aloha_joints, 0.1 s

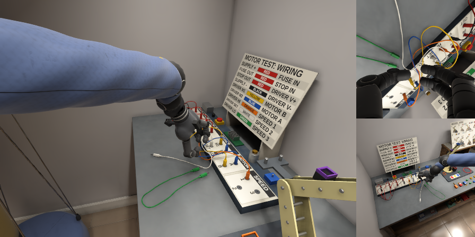R joints 55 54 -78 97 -42 -34 76, 847 -336 108, 50 8 -86, 69 57 45, 20, tips 0 -22 159, 15 20 160, -15 20 160. Torso joints 933. Base. Camera 543 -840 538, 34 81 -47, 92 -39 0
[0.952, 0.934, -1.367, 1.687, -0.730, -0.591, 1.329, 0.13, 0.000, -0.022, 0.159, 0.015, 0.020, 0.160, -0.015, 0.020, 0.160, 0.933, 0.000, 0.000, 0.000]

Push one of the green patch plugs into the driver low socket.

[1.030, 0.879, -1.410, 1.611, -0.935, -0.526, 1.189, 0.13, 0.000, -0.021, 0.159, 0.015, 0.020, 0.161, -0.015, 0.020, 0.160, 0.933, 0.000, 0.000, 0.000]
